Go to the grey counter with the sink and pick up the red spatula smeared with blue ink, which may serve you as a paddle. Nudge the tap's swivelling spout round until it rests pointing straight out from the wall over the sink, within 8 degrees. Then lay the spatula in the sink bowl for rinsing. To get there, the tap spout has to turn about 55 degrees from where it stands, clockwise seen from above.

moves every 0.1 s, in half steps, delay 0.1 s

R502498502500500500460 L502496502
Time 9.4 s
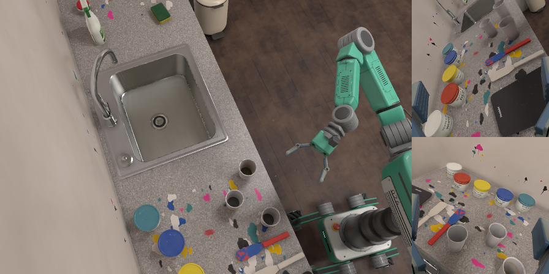C570 R582810337434524429427498568116e643808455 L598828211449528581583542537116e709809149

R502508492502502498460
R501524476504504496460
R502546454506508492460
R501564438507512488460
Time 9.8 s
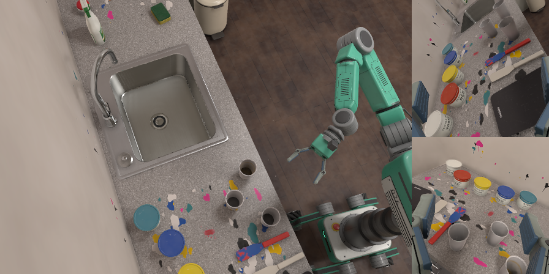C570 R581813334433527431428499569081e641806453 L598828211449528581583542537116e709809149

R500574426509516486469
R500580422511516483500
R500580422511516483500
R500580424511514485500
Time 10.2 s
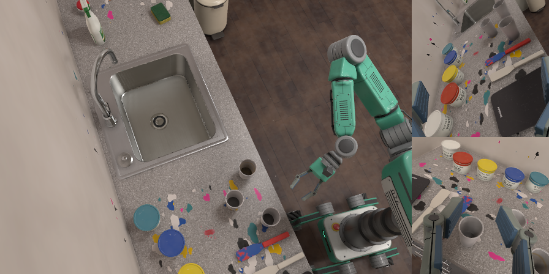C570 R581829318430539440435501576042e627793437 L598828211449528581583542537116e709809149

R500580426511514485500
R500580426509516484500
R499580428509516484500
R499584430511516483500
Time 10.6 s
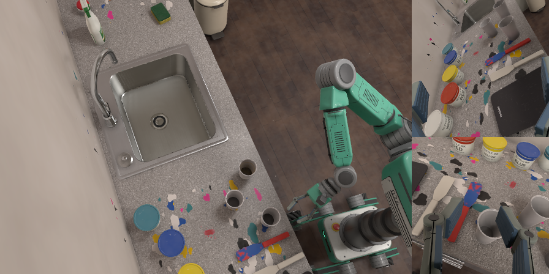C570 R580846302429551451444502583042e611786411 L598828211449528581583542538116e709809149

R495588438511514485500
R491592446509514486500
R484594463509514486500
R481592479509514486500
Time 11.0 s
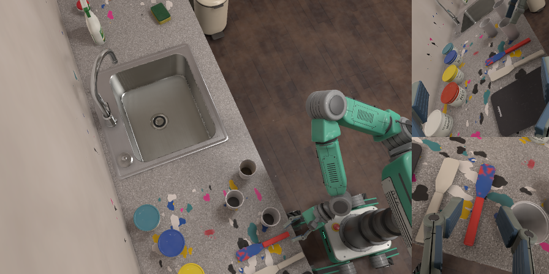C570 R578865289431562463454501589042e602790385 L598828211449528581583542538116e709809149

R484578491508510490500
R488554497504506494500
R494528500
R500510504500502498500
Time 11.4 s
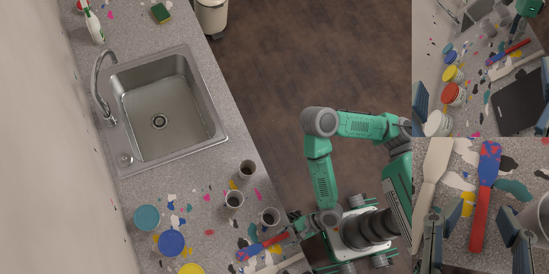C570 R574880287433568471460500592042e597799375 L598828211449528581583542538116e709808149

R502498504
R502494502500500500500
R500496502
R494504500 L502498502
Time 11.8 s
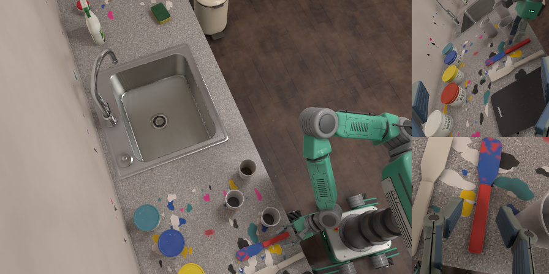C570 R575880287433568471460500592042e596800374 L598828211449528581583542537116e709808149

R482514499
R470524495
R462532492
R464532492500502500500
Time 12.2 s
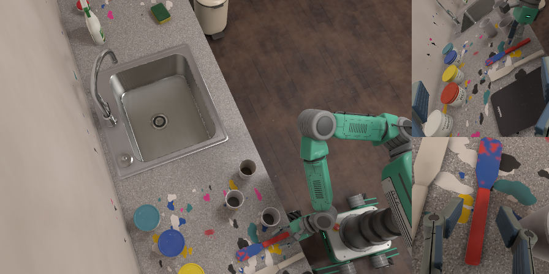C570 R570884286433568471460500592042e595802374 L598828211449528581583542538116e709809149

R472532493
R482526495
R488522497500498500460
R492514498500500500460
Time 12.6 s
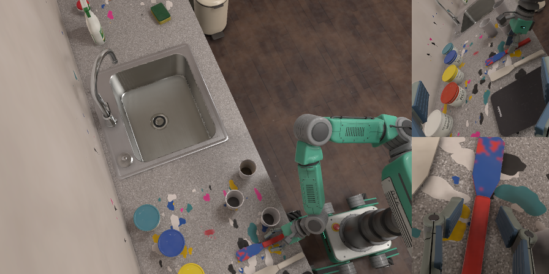C570 R564891284433569472461500592042e594808371 L598828211449528581583542538116e709809149

R496506500498500500460
R500500502
hold
hold
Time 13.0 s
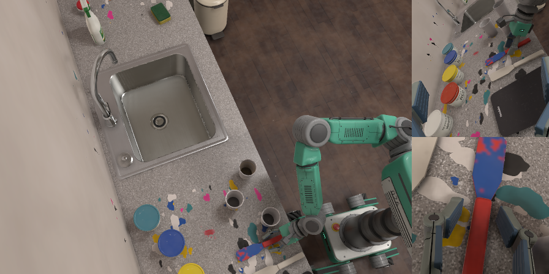C570 R563893284433568471461500592042e593810371 L598828211449528581583542537116e709809149

hold
hold
R502498502500500500471
hold
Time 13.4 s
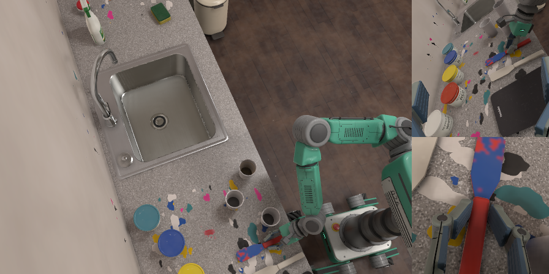C570 R563893284433568471461500592021e593810371 L598828211449528581583542538116e709809149

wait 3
R502496504
R504496506
hold
hold
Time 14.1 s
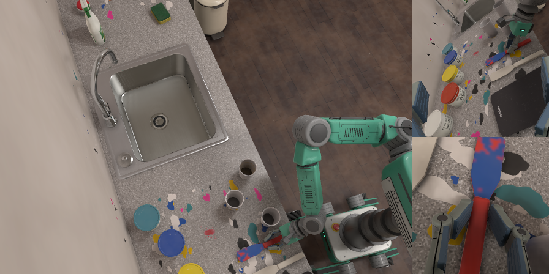C570 R564893284433569471461500592021e593809371 L598828211449528581583542537116e709809149

R500492502
R500472502
R502448504
R502422506500500502500
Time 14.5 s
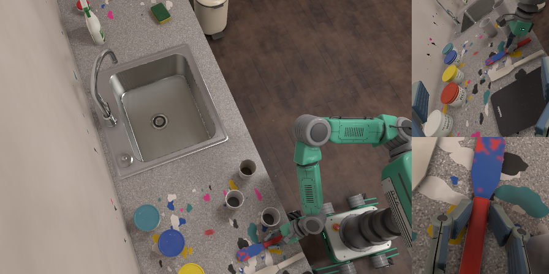C570 R563891284433568471461500592021e593808372 L598828211449528581583542537116e709809149

R500406508
R497394514500502502500
R495388520
R495386528498502502500
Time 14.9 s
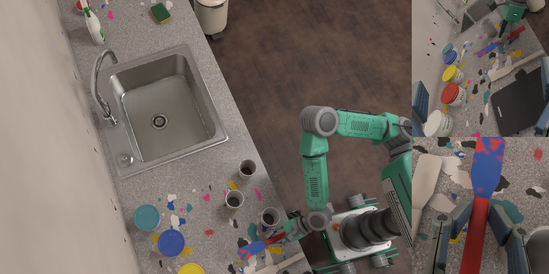C570 R563874285432568471461500592021e598797376 L598828211449528581583542537116e709809149

R492388536498502504500
R486400553
R479412569500502502500
R474432585
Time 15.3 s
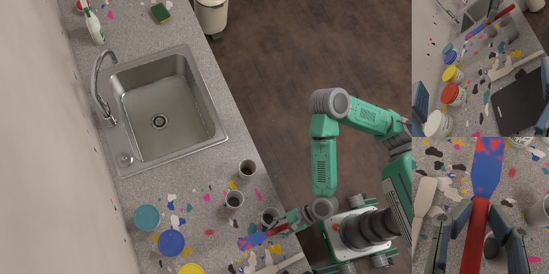C570 R561852292431566472462500592021e605786388 L598828211449528581583542537116e709809149

R471448598500502500500
R469464606500502500500
R467474610500502500500
R467482610500502500500
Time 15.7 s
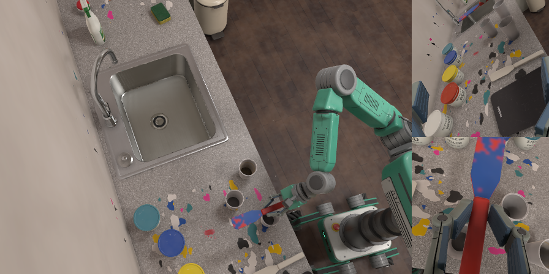C570 R555841311430566472463500593021e611784407 L598828211449528581583542537116e709809149

R467484610
R467486610
R467486612502502500500
R467486610
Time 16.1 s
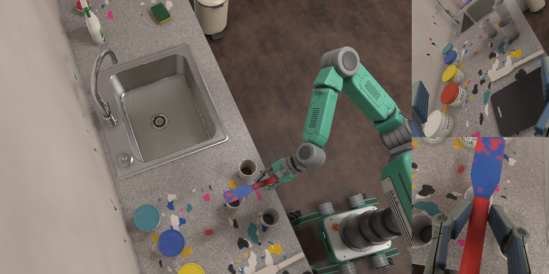C570 R549838333430566473463500593021e619790426 L598828211449528581583542537116e709809149

R467484610500502498500
R467486610500502498500
R467486610
R469486610502502500500e530546549
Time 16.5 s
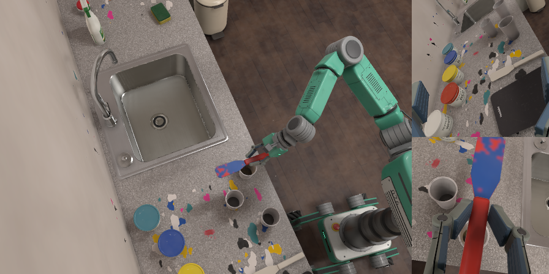C570 R542835355431567473464500593021e627798441 L598828211449528581583542538116e709809149

R469484610
R467486610
R467484610500502500500
R467484610
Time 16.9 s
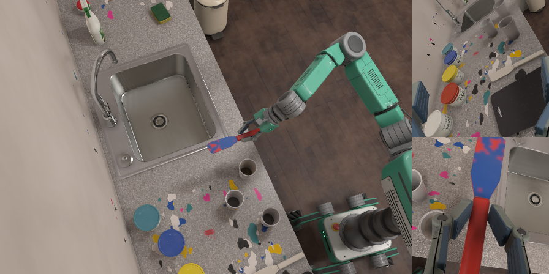C570 R535833378431567474465500593021e634807450 L598828211449528581583542537116e709809149

R469486608
R471486601502502500500
R472486591
R479488569
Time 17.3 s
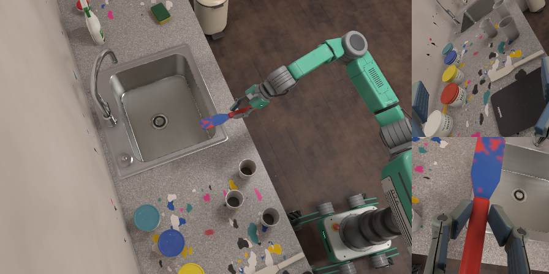C570 R529831400431568475465500594021e638813454 L598828211449528581583542537116e709809149

R488492545500502500500
R495494522
R500494506
hold
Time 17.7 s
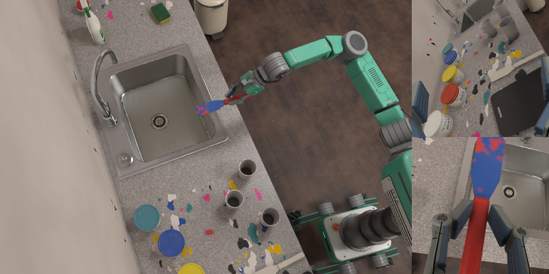C570 R525830411431568475466500594021e639814455 L598828212449528581583542537116e709809149

hold
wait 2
R504494498
R504494496
hold
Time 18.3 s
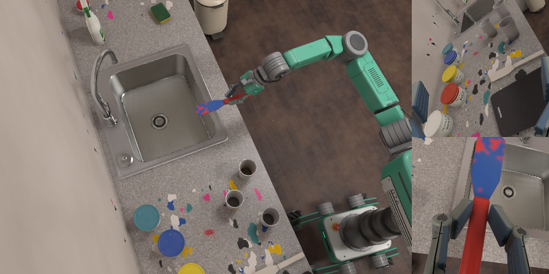C570 R525830411431568475466500594021e639814455 L598828211449528581583542537116e709809149

hold
R504496498
hold
B500499500
B502494501
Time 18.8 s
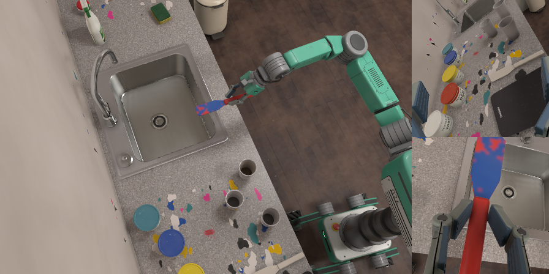C570 R525829410431568475466500594021e639814455 L598828211449528581583542537116e709809149

B504486502
B507476503
B509467505
B511459506
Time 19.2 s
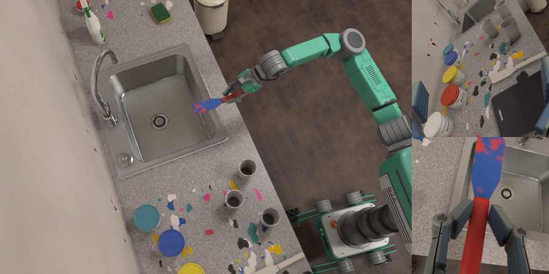C570 R522828413431568476466499594021e636814459 L596829215448527581582542538116e707809154

B513452507
B515446508
B517441509
B518436509
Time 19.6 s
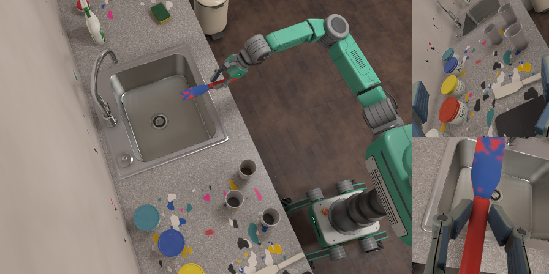C570 R509829429432568474464500593021e623814475 L587828233447528580582542540116e700808171

B520433509
B520430510
B521428511
B521427511
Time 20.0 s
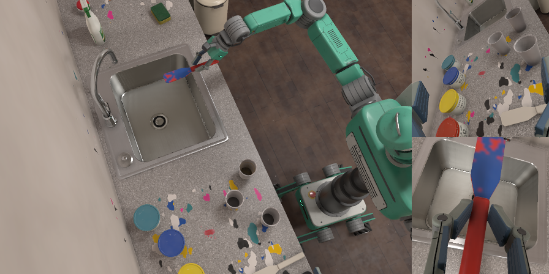C570 R491829448432568472461500592021e605814497 L575828254445528578581542542116e690808195

B521429510
B519431509
B518434509
B518438509
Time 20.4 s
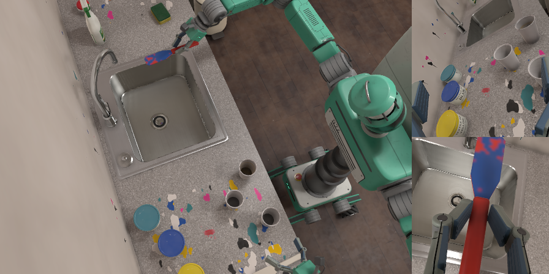C570 R472830469433568470459500591021e584814520 L561828277442528577579542544116e678809221

B517443509
B515449508
B512456506
B510464505
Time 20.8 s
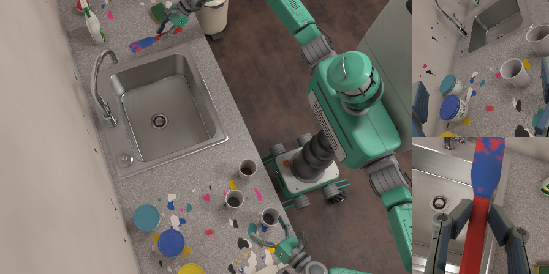C570 R456830484434568468456500590021e566814539 L550828295441528575578542546116e668809242

B508471504
B505480503
B503489501
hold
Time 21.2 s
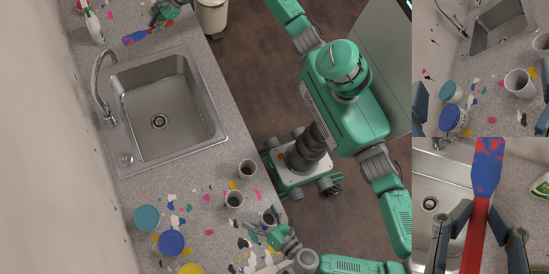C570 R449830491434568467455500590021e557813548 L544828303440528575578542547116e663809253

hold
hold
hold
hold
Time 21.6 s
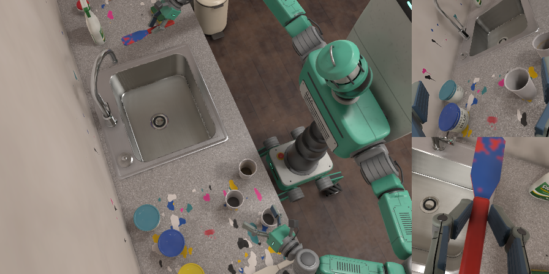C570 R450829490434568468455499590021e557813549 L545828301440528575578542547116e663809253

hold
R480500495 B500500500
R455502484
R426506469500498500500
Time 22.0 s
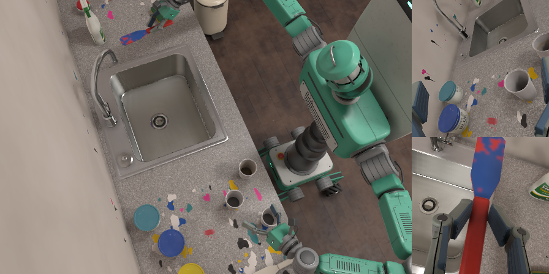C570 R446830490434568467455500590021e556813548 L545828303440528575578542547116e662809254

R408508464
R398508463 L504498496
R400508465500498502500
R418506468
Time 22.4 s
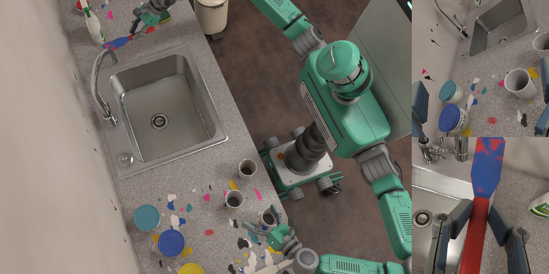C570 R427832484435569466454501589021e543806535 L545828302440528575578542547116e662809254

R447504472
R491498482
R528496491
R546494496
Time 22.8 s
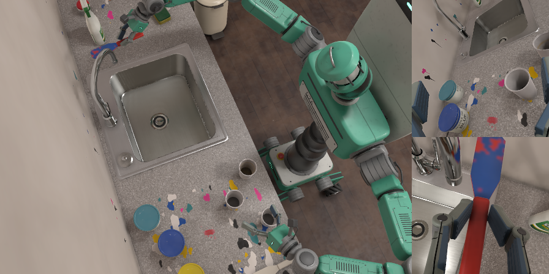C570 R419834479435568466454500589021e534806523 L544828302440528575578542547116e662809254

R548496494
R546496490
R545498486500502498500
R545496482
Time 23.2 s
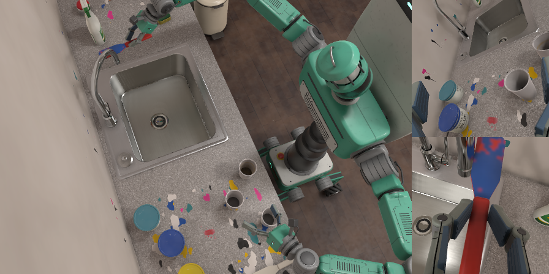C570 R427834477435568466454500589021e540805530 L545828302440528575578542547116e662809254

R545496482500502500500
R551496476500502500500
R557496469500504500500
R558496463
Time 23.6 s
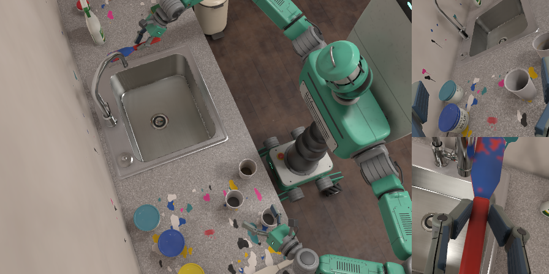C570 R437834473434568468456500590021e544804535 L545828302440528575578542547116e662809254

R556496461500502498500
R552496457500504498500
R550498456
R548496450500504500500
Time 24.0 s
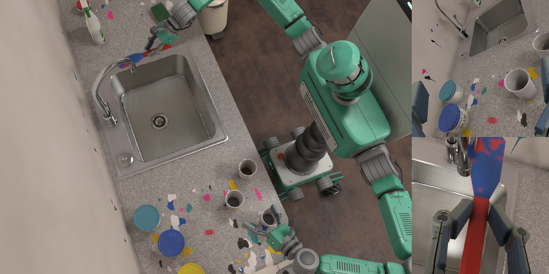C570 R447834465433568470459500591021e548802537 L545828302440528575578542547116e662809254

R544496448
R539496446500504500500
R535498446
R530498453500502500500
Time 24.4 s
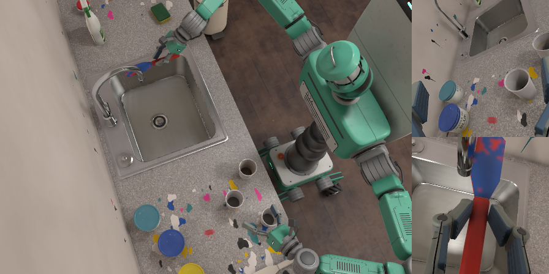C570 R455834454432568472462500593021e548798534 L545828302440528575578542547116e662809254

R522496463
R515496479
R506496494
hold
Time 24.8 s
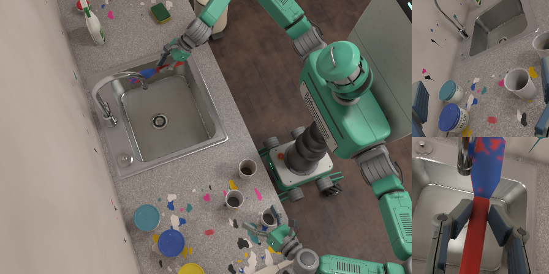C570 R459834447432568473462500593021e547795531 L545828302440528575578542547116e662809254

hold
hold
R502498502500502500500
R502506506500506500500
R503524512500512500500
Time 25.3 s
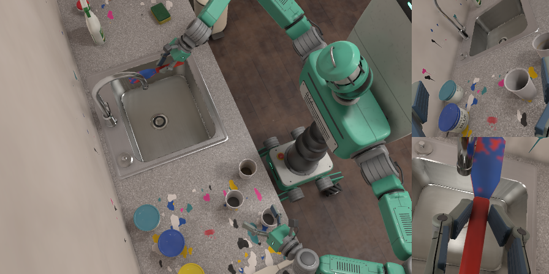C570 R459834447432568473463500593021e546794531 L545828302440528575578542547116e662809254

R499546518500522500500
R493568522500532500500
R487580517500538500500
R480588507500538500500
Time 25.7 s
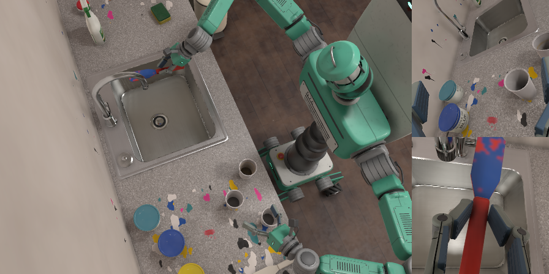C570 R458845451429568485480500598021e545795529 L545828302440528575578542547116e662809254

R476590501500540500500e449516438
R474590499500540500500
R472590497500540500500
R472588497500540500500
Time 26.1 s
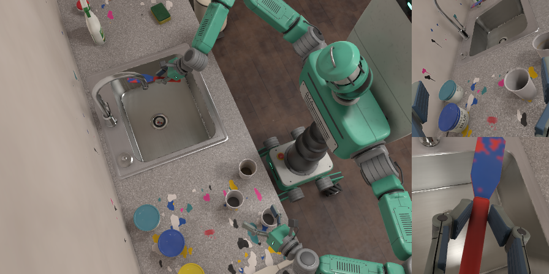C570 R452864451428569505507500600021e536798518 L545828302440528575578542547116e662809254

R474592495500540502500
R474596495500540502500
R472602495500538500500
R470604495500536500500
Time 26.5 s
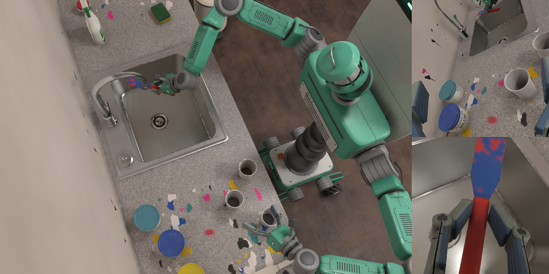C570 R446884450432568526535500594021e525805502 L545828302440528575578542547116e662809254

R472606495500530500500
R474608495498524500500
R476608495498516502500
R478610495498508502500
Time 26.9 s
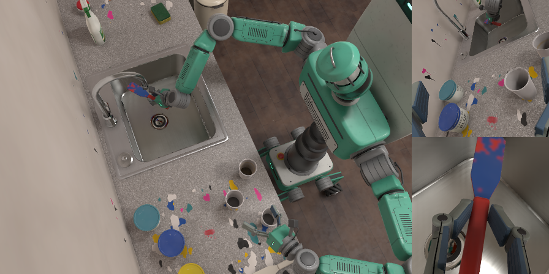C570 R440906449439569539554500584021e518820485 L545828302440528575578542547116e662809254

R480604495500502500500
R482590495
R488570497
R494550498
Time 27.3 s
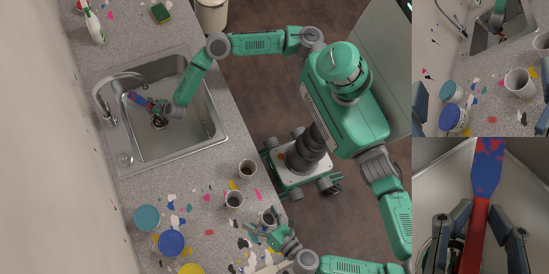C570 R436927447440568541556499583021e516837475 L545828302440528575578542547116e663809254

R498534502
R500526502
R500518502
hold
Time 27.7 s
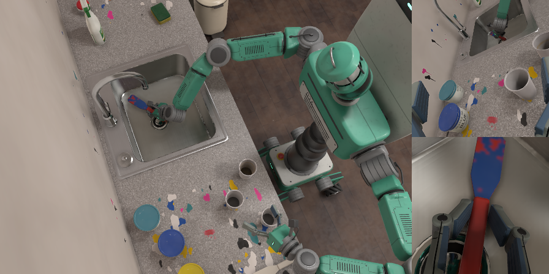C570 R435935447439568541555500583021e516844471 L545828302440528575578542547116e663809254

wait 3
R502498504
R500498506
hold
R500498506
hold
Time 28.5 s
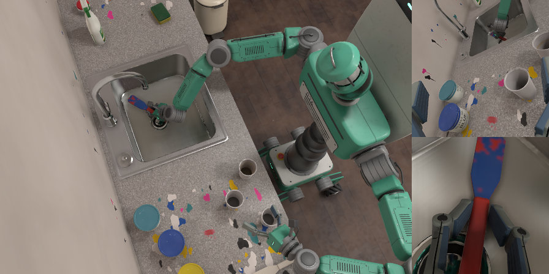C570 R435935447439568541555500583021e517845471 L545828302440528575578542547116e663809254

hold
R502498504500500500526
hold
hold
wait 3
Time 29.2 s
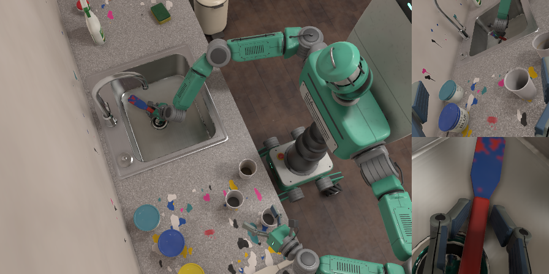C570 R435936447439568541555500583036e517845471 L545828302440528575578542547116e662809254

hold
R504480500
R508458498498500500540
R516428499498500502540
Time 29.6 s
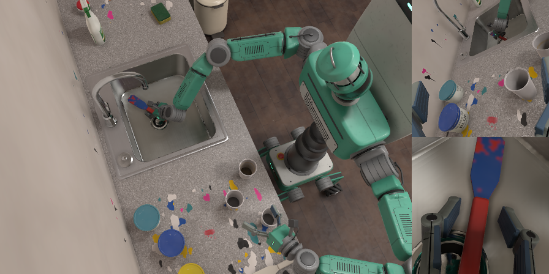C570 R435934447439568541555500583047e517844472 L545828302440528575578542547116e663809254

R524410505500500502540
R533398512502502502540
R539398518502500502540
R545400524502500502540
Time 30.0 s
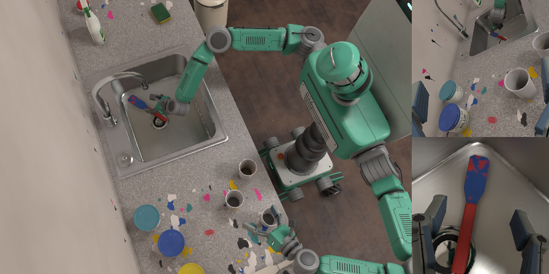C570 R440916448438567541555500583086e516831479 L545828302440528575578542547116e663809254

R545398526502500502529
R545398526502502502500
R543398524502502502500
R541406524
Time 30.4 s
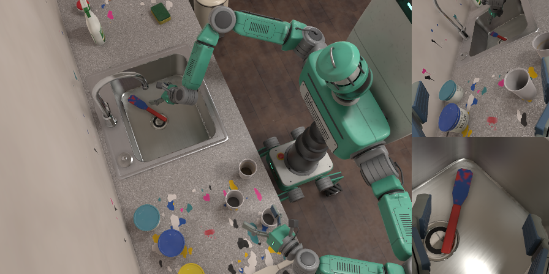C570 R449896452437566541555501583111e519815490 L545828302440528575578542547116e662809254

R539412522502500502500
R531430517
R523450513
R510474508
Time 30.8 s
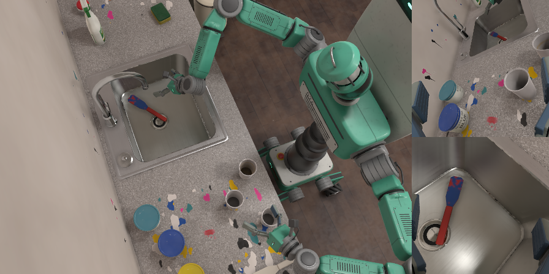C570 R456880455436565541555501584116e525804499 L545828302440528575578542547116e662809254

hold
hold
R502498502
hold
hold
